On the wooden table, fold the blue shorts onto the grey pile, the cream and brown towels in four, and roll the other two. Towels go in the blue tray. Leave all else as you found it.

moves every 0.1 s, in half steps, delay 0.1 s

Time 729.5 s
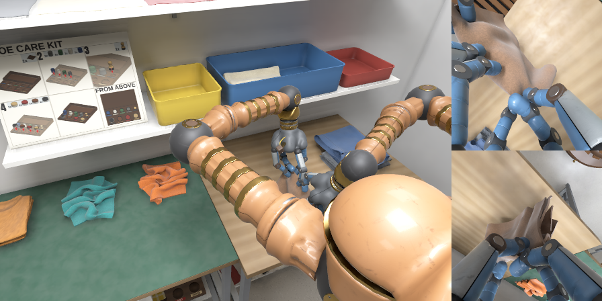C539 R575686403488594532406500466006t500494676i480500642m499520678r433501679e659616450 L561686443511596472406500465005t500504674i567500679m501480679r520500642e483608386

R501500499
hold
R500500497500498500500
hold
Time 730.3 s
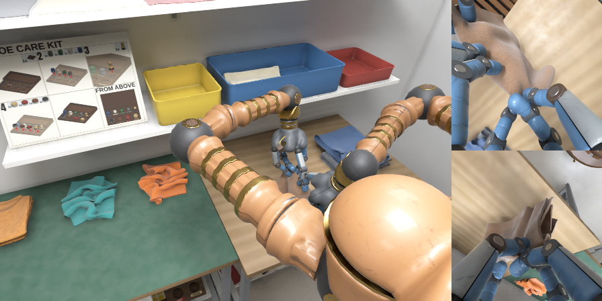C539 R575686403488594533406500465006t500494676i480500642m499520678r433500679e659616450 L561686442511595472406500465005t500504674i567500679m501480679r520500642e483607386

hold
hold
hold
hold
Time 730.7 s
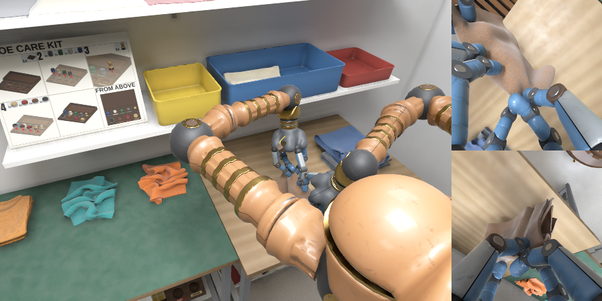C539 R575686403488594533406500465006t500494676i480500642m499520678r433500679e659616450 L561686443511595472406500466005t500504674i567500679m501480679r520500642e483607386

hold
hold
hold
hold
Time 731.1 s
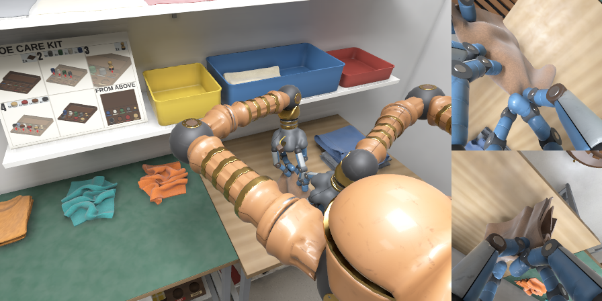C539 R575686403488594533406500465006t500494676i480500642m499520678r433500679e659616450 L561686443511595472406500466005t500504674i567500679m501480679r520500642e483607386

hold
hold
hold
hold
hold
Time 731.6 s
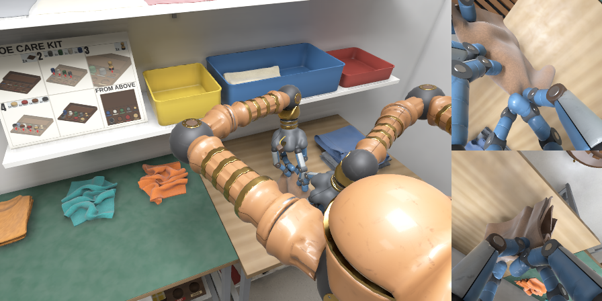C539 R575686403488594533406500465006t500494676i480500642m499520678r433500679e659616450 L561686443511595472406500466005t500504674i567500679m501480679r520500642e483607386

hold
R508498503499488499500 L497498489501488501500
R518498507499476499500 L492498480501474501500
R523498509500472500500m501486492 L490498476500470500500
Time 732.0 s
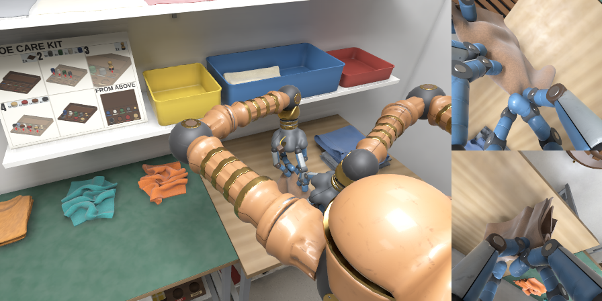C539 R576686404487594532408500462006t500494675i480500642m499520678r434500679e661615451 L561686442511596473407500462005t500504674i566500679m502480679r520500642e482607385

R521498510500470500500 L490498476500472500500m498515492
R520500512499470499500 L490500476500472500500
R520500512499472499500m502486493 L492500474500470500500e471500473
R520500512499472499500e565478495 L492500474500470500500
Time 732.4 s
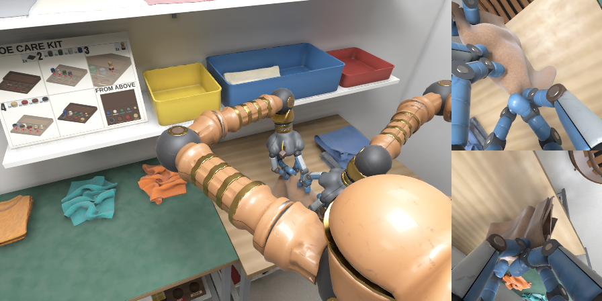C539 R581686405480594529419500442006t500495675i480500642m497521678r438500679e674612451 L558686438517596476418500442005t500503674i562500679m503479679r520500642e475609379

R520498512499472499500e565478492 L492498474500472500500m497515492
R520498512499472499500e567480491 L493498473500472500500
R520500512499470499500e564478488 L493500473501470501500
R518500513497470500500e562476484 L492498474501470501500
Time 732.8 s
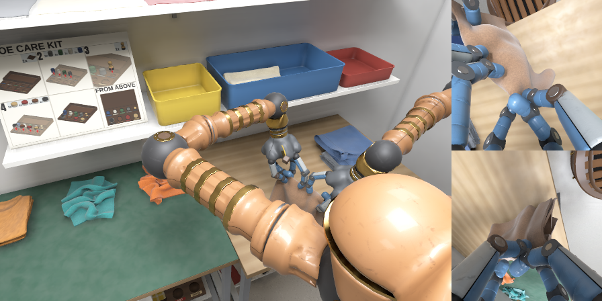C539 R585686407475594524433501426004t500498673i480500642m498522679r439501678e687607449 L556686433522595480433500426004t500503674i561499679m504479679r520500642e469608372

R517498512497472500500 L490498476500472500500m496515492
R520498512499472499500m503485492 L490498476501472499500
R518500510500472500500 L493498476503472500500
R514500511500472500500 L498500472500472500500
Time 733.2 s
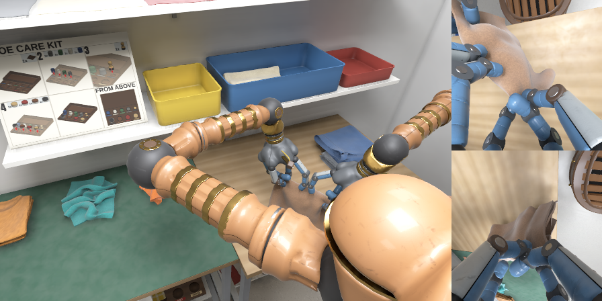C539 R589686409470594517452500412004t500499673i480500642m496522679r435501679e700602446 L553686429526595486452500412004t500502673i564499679m504479679r520500642e462608365

R511500511499472499500 L503500469500472500500
R507500513499472499500 L507500468500472500500
R505500514499472499500 L507500468500472500500m495515492
R505500514500470500500 L509500466500472500500
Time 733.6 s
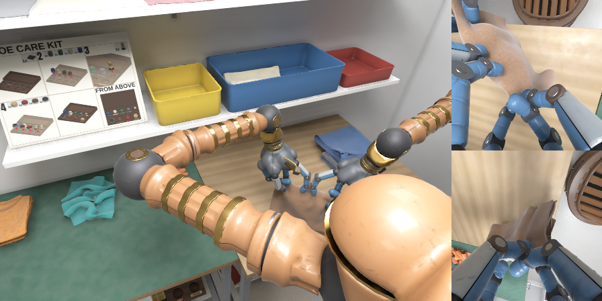C539 R592686412467594510472501404003t500499672i480500642m496522679r437500679e709597443 L553686423529595492472500404003t500502673i563500679m505479679r520500642e458608358

R505502514500470500500 L512500466500470500500e489496480
R505500514499472499500 L510500468500470500500e490494481
R504500513499472499500 L510500468501472501500e490498481
R501502513499472499500 L509500466500472503500e490498484
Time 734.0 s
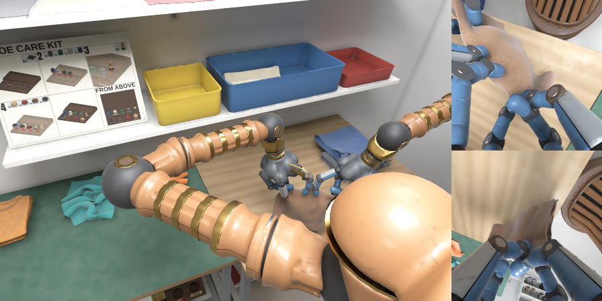C539 R594686415465594502494500400003t500500672i480500642m495522679r439501678e715592440 L554686417530595499495500400003t500501673i561499679m506479679r520500642e454608351

R503500514500472497500 L510500468500472500500e490496484
R504500513501470499500e496478499 L510500468500472500500e493500484
R504500513500470500500 L510498468500472500500e495502486
R504500513499472499500 L510500468500472500500e496504487
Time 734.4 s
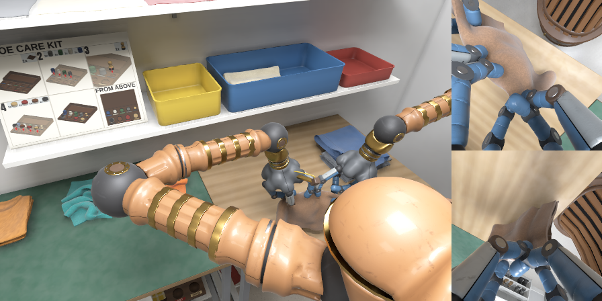C539 R595687418466594495517501401002t500500671i480500642m494522679r437501678e717588438 L556687411529595505517500401003t500501672i562499679m507479679r520500642e451607346

R506502511500474497500 L507502470499474501500e497506491
R503500506500484497500t500508494 L504500482501484501500e499502496
L502500493501496501500
R499498499500500500500 L500498497
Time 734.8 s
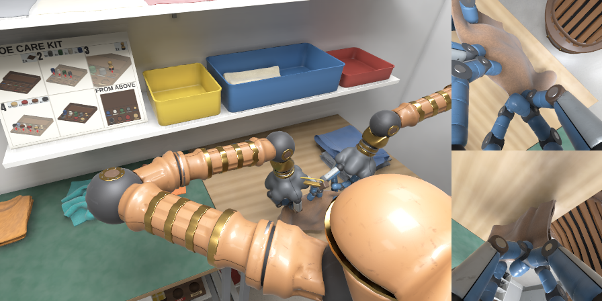C539 R596687420468594488534500406002t500501671i480500642m493522679r433501679e717586438 L557687405528595511535500406002t500500672i567500679m507479679r520500642e450608343

hold
hold
hold
R501498496
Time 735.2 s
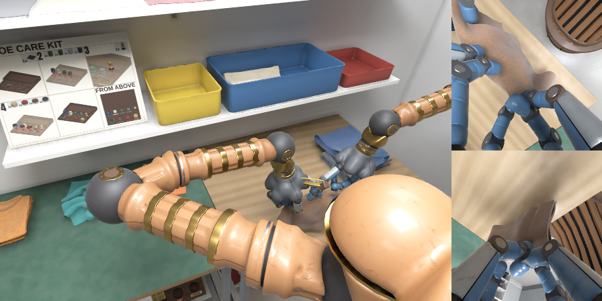C539 R596687420467594488534500406002t500501671i480500642m493522679r433501679e717586438 L557687405527596511535500406002t500500672i567500679m507479679r520500642e450608343

hold
R501500496
hold
hold
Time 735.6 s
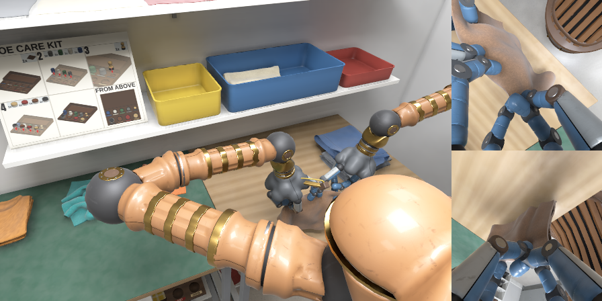C539 R596687420467594488534500406002t500501671i480500642m493522679r433500679e717586438 L557687405528596511534500406002t500500672i567500679m507479679r520500642e450608343

hold
R499500499 L500500500
R497514503503500500500 L499514504501500501500
R496528507507500502500 L497528508506500503500
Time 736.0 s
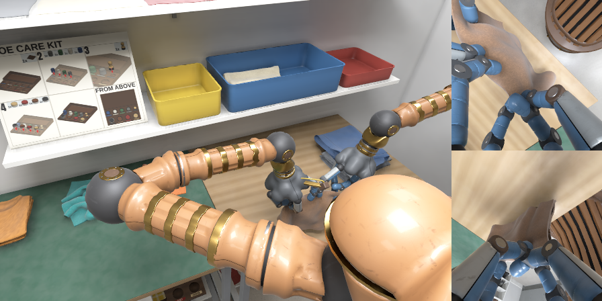C539 R596687420467594488534500406002t500501671i480500642m493522679r433500679e717586438 L557687405527596511534501406002t500500672i567500679m507479679r520500642e450608343

R496534510508498503500 L497534511508498503500
R496534510508498500500 L497534511507498502500
R497534508508500500500 L496534510506500503500
R496532513508500503500 L496532513507500504500e504514507
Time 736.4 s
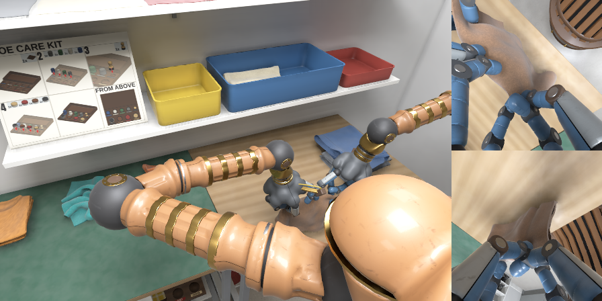C539 R595695423466594492535505406002t500501671i480500642m493522679r433500679e716592439 L556695408526595515535505406002t500500672i567501679m507479679r520500642e450613343

R494524520508500503500e491516506 L496522518508500503500e504508507
R490514527510500502500 L491512525508500503500
R490508530510500502500 L488508528508498503500
R490508530508500503500 L488508531508498503500
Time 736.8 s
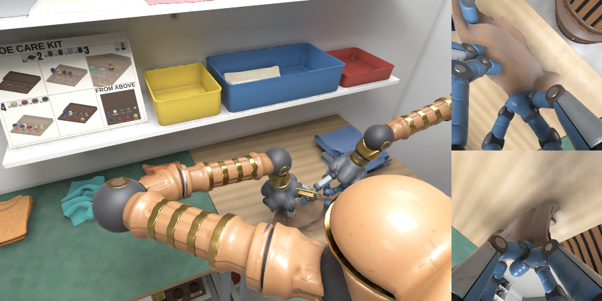C539 R594700428464593498535511407002t500501671i480500642m493522679r433500679e715595440 L554700413524595520534511407002t500500672i567500679m507478679r520500642e451615344

R488508531508500503500 L488508531508500503500
R490508530510502502500 L490508530508500503500m493515492
R490508530510502502500 L490508530508500503500e507504510
R487508530508500503500 L490506530510500504500e506498511
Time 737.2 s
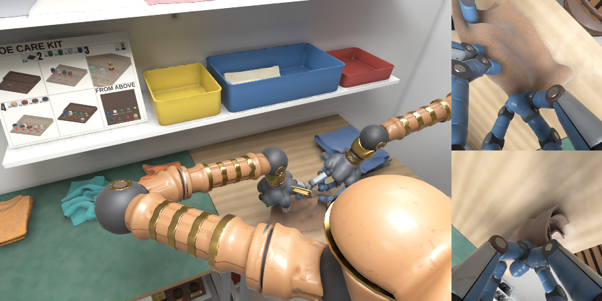C539 R591702435462592504534518408002t500501671i480500642m493522679r432500679e714598440 L552703420522594526534517408002t500500672i567500679m507478679r520500642e451618344

R487510530508500503500 L490506530510498504500e506506509
R490510530510500502500 L490508530508498503500
R490512527510500502500 L490512527508500503500
R488516525511500503500 L491516525510500504500
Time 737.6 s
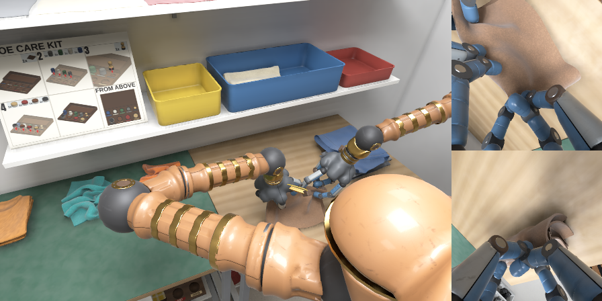C539 R588705442460591509534524409002t500500671i480500642m493522679r432500679e713601441 L549705428520593532534524409002t500500672i567500679m507478679r520500642e452618345

R491518525511500503500 L491518525511500506500
R493518524511500503500 L491518525513500504500
R490520524513502504500 L491518525513500504500
R490520524513502504500 L490518524513498504500m493515492e507518504
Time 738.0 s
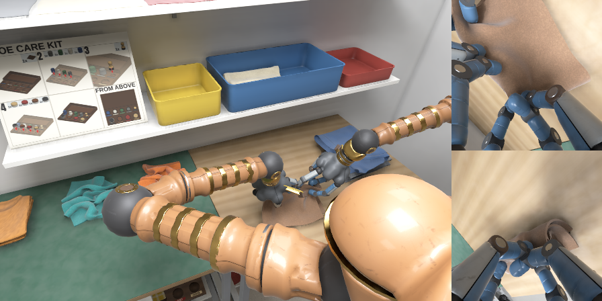C539 R586709449457589515533531411002t500500671i480500642m493522679r433500679e712606441 L547709434517591539532532411002t500499671i567500679m507478679r520500642e453623345

R491518525511500503500 L493518524511498503500
R491518525511500503500 L493518524510500504500
R491516525513500502500 L491516525510500504500
R490516527511500503500 L490514527511500503500
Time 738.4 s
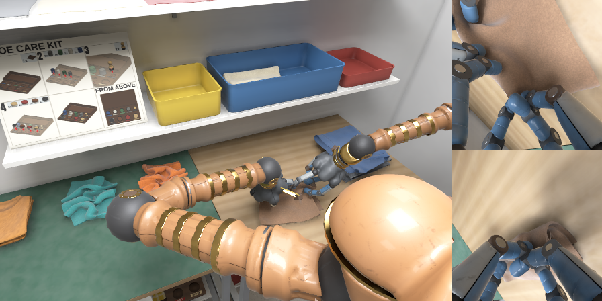C539 R583713455455586523532539414002t500500671i480500642m493522679r433500679e712613441 L544713441514588546532540414002t500499671i567500679m507478679r520500642e454627346

R490514527511502503500 L490514527511500503500
R490514527511502503500 L490514527510498504500
R490514527511500503500 L490514527510498504500e510518507
R488514528511500503500 L491514528510500504500e510518507
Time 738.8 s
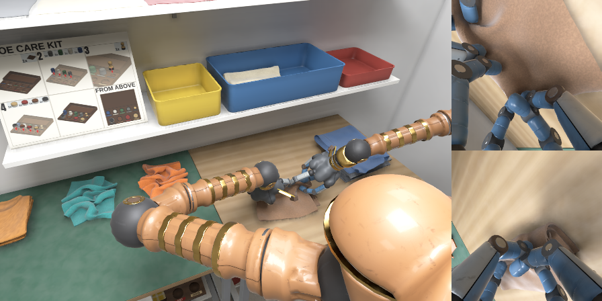C539 R581717462453583529530547417002t500500672i480500642m493522679r433500679e711619440 L542717447512584552531547417002t500499671i567500679m506477679r521500642e456632345

R490514527511500503500 L491514528511500503500e510520504
R491514525510500504500 L491512525511500503500
R494508514 L494506514
L497502503503498503500
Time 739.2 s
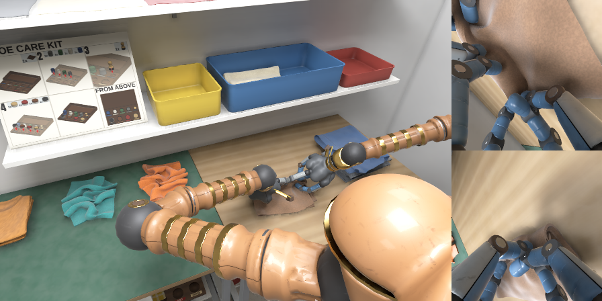C539 R579720469450579535529553421002t500500672i480500642m493522679r433500679e710625439 L539720454511581558529554421002t500499671i567500679m506477679r521500642e457635346

R499498499503502500500 L500498497501498501500
hold
hold
R499500501492500494500 L500498503492500497500
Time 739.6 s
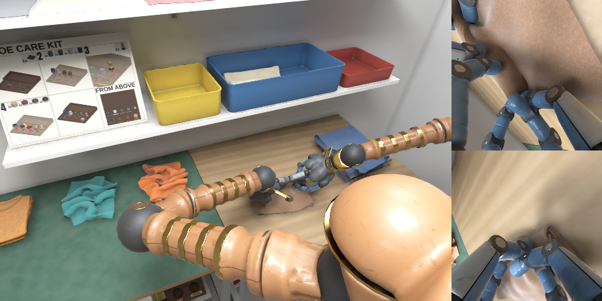C539 R578720469450579536529554421002t500500672i480500642m493522679r433500679e710626439 L539720455510580559529555421002t500499671i567500679m506477679r521500642e457636346

R499498504482500493500 L499498504480500494500
R497496506477500491500 L497496506476500493500
R497496506479500490500 L497494506477500491500
R497496506479500490500 L499494504479500493500e509460535
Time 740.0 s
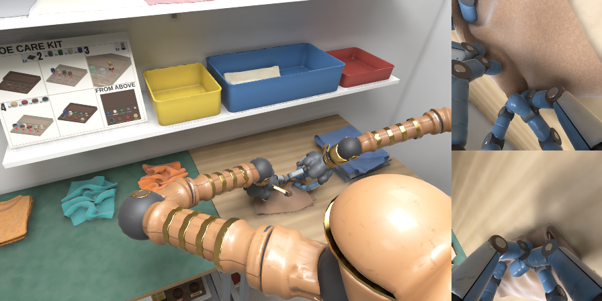C539 R578721470453584527531544416002t500500671i480500642m494522679r433500679e705616443 L539721455513586549531544416002t500499671i567500679m506477679r521500642e458630351

R499496504477500491500 L499496504479500493500
R499496504477500491500 L499494504477500491500
R499496504477500491500 L499496504476500493500
R497496506479500490500 L497496506477500494500
